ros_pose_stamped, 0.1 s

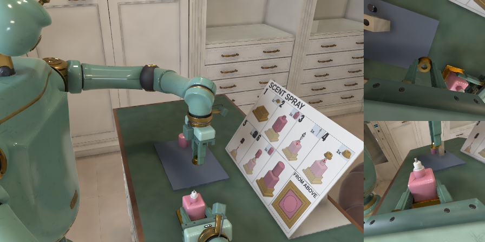R 492 -64 41, -25 94 -21, 97 26 0, 50. L 513 90 104, -1 0 -100, 34 -94 -1, 29. Base. Camera 448 -647 639, 2 87 -49, 100 -2 -1
right_pose: {position: {x: 0.4921, y: -0.0638, z: 0.0412}, orientation: {x: -0.474, y: -0.617, z: -0.382, w: 0.499}}
right_gripper: {position: 0.0498}
left_pose: {position: {x: 0.5131, y: 0.0898, z: 0.1045}, orientation: {x: -0.985, y: -0.172, z: 0.004, w: 0.003}}
left_gripper: {position: 0.0289}
base: {forward: 0.0000, left: 0.0000, turn_left: 0.000}

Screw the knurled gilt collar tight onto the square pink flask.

right_pose: {position: {x: 0.4922, y: -0.0639, z: 0.0417}, orientation: {x: -0.474, y: -0.616, z: -0.382, w: 0.499}}
right_gripper: {position: 0.0394}
left_pose: {position: {x: 0.5100, y: 0.0555, z: 0.1229}, orientation: {x: -0.944, y: -0.329, z: 0.002, w: 0.002}}
left_gripper: {position: 0.0000}
base: {forward: 0.0000, left: 0.0001, turn_left: 0.000}
